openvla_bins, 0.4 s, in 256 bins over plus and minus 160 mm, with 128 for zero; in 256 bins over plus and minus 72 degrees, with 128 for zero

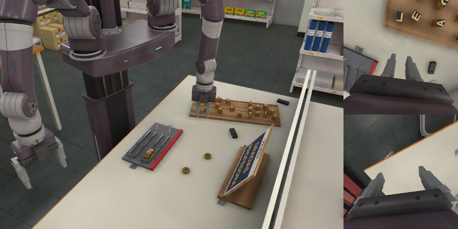R -352 160 798, 2 82 57, 68 -43 59, 94. L 131 -5 1212, 1 82 57, 99 7 -12, 29. Base. Camera 751, -2 -82 -57

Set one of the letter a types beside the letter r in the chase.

128 128 128 128 128 128 255 179 104 166 129 119 122 79 128 128 128
